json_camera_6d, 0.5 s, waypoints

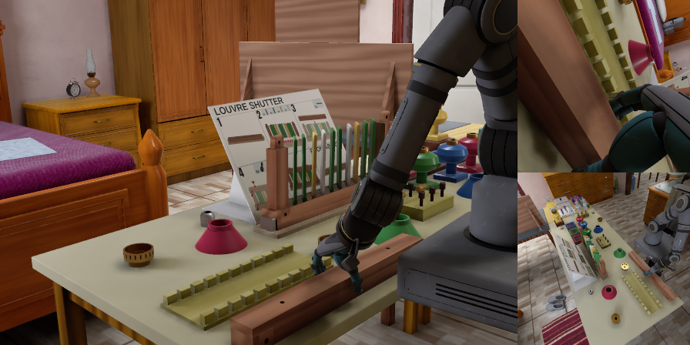R 143 190 1040, 27 84 47, -70 -16 69, 61, tips 12 3 104, 20 76 105, 5 76 105. Base. Camera 479, -3 -97 -25
{"arm": {"position": [0.143, 0.190, 1.040], "rotation": [-0.658, 0.517, -0.548, -0.704, -0.163, 0.691], "gripper": 0.061, "thumb": [0.012, 0.003, 0.104], "index": [0.020, 0.076, 0.105], "middle": [0.005, 0.076, 0.105]}, "base": [0.000, 0.000, 0.000]}

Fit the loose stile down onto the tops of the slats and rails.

{"arm": {"position": [0.142, 0.190, 1.040], "rotation": [-0.658, 0.515, -0.549, -0.704, -0.163, 0.691], "gripper": 0.043, "thumb": [0.013, 0.013, 0.104], "index": [0.020, 0.066, 0.105], "middle": [0.005, 0.067, 0.105]}, "base": [0.000, 0.000, 0.000]}
